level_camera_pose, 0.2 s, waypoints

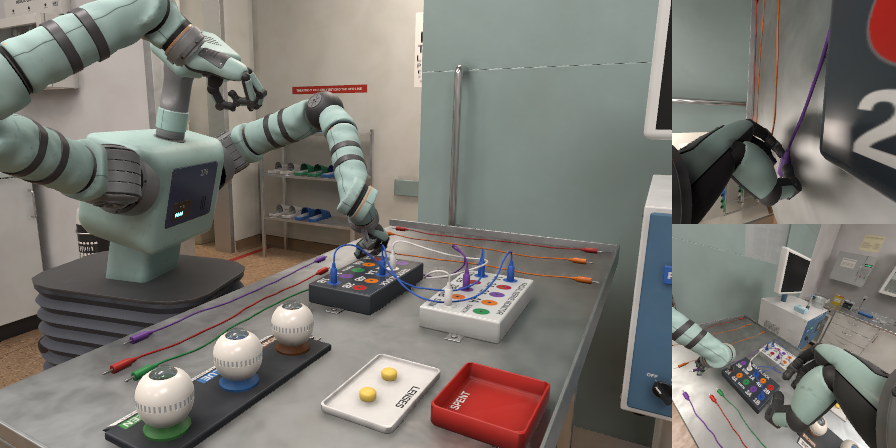R -150 3 862, 14 87 48, 96 0 -29, 10, tips 14 23 90, 15 56 91, 5 36 63. L 68 334 1174, -33 84 43, -80 0 -60, 4, tips 14 -27 89, 15 -52 90, 5 -36 61. Base. Camera 1194, 0 21 98, 100 0 0
R462501466514587548596500471010t500500500i500500500m500500500 L517584544467584543420500440004t500500500i500500500m500500500 B500500500

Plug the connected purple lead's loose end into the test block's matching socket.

L517584544467584543420499440000t502489495i502510495m500500498
